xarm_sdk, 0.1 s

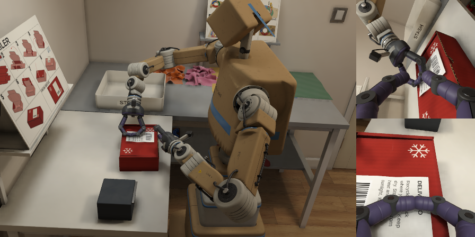R 441 3 872, 4 77 -64, 100 -1 5, 0, tips 0 -6 128, 0 4 129. L 330 74 942, 39 -89 -21, -42 3 -91, 16, tips 0 17 146, 0 -16 147. Base. Camera 351 1181 1680, -7 -85 -52, -100 5 6
right.set_servo_cartesian([440.6, 3.4, 871.7, 175.5, -50.1, 92.6])
right.set_gripper_position(0)
right.move_thumb(0.0, -6.4, 128.1)
right.move_index(0.0, 3.7, 129.3)
left.set_servo_cartesian([329.5, 74.1, 941.7, -103.1, -21.6, -151.3])
left.set_gripper_position(106)
left.move_thumb(0.0, 16.6, 145.9)
left.move_index(0.0, -15.7, 146.9)
base.move(0.0, 0.0, 0.0)

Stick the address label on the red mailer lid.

right.set_servo_cartesian([421.2, 2.9, 866.4, 176.1, -50.0, 92.3])
right.move_thumb(0.0, 5.6, 120.1)
right.move_index(0.0, -16.7, 114.8)
left.set_servo_cartesian([333.4, 114.9, 955.4, -103.1, -21.7, -155.8])
left.set_gripper_position(104)
left.move_thumb(0.0, 15.9, 145.6)
left.move_index(0.0, -15.6, 146.9)
base.move(-0.1, 0.0, 0.0)
